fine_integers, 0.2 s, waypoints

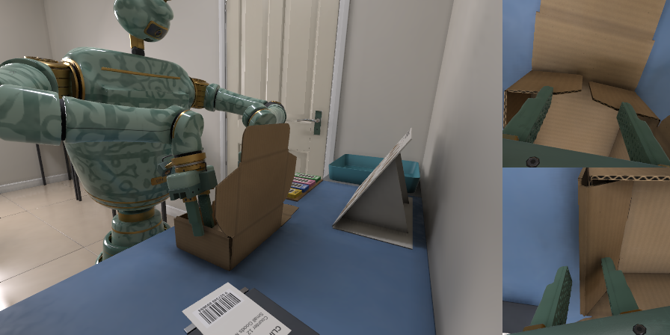R 493 -133 82, 25 0 -97, -27 96 -7, 33. L 477 100 83, 2 0 -100, 100 3 2, 69. Base. Camera 841 -467 328, -55 80 -24, 82 57 2
49308,-13302,8188,-4139,28575,-555,3301,47749,10046,8321,21726,22488,148,6901,0,0,0

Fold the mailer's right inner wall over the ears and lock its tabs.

49184,-13221,9572,-5408,29922,-169,3266,47678,10154,7233,21779,22559,84,6995,20,-5,-1
